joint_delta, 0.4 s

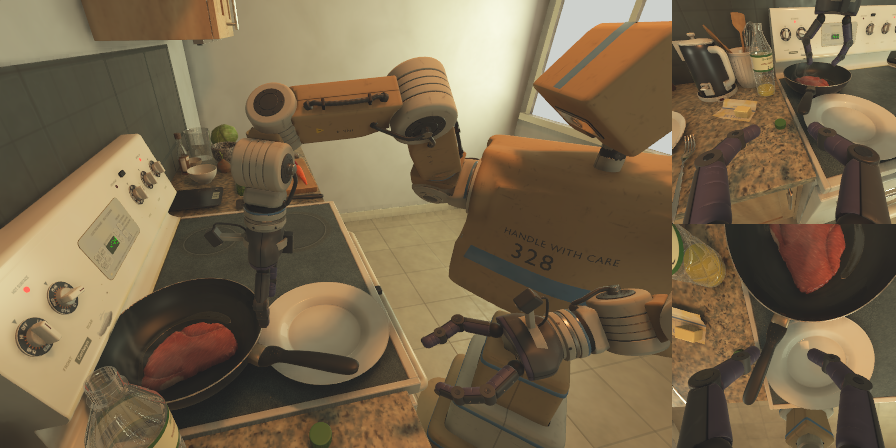R joints 136 -7 121 82 69 42 -16, 447 -420 165, 10 -3 -99, -83 -56 -7, 55, tips 0 -36 146, 0 35 147. L joints 115 4 -115 115 -9 -41 -143, 405 -145 159, 51 -79 -34, -84 -54 1, 55, tips 0 36 146, 0 -36 146. Torso joints 472. Camera 723 -106 552, -72 -47 -51, -54 84 -1

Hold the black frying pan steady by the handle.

R463495349582470332172501t500500500i500500500 L402435459325664626337501t500500500i500499500
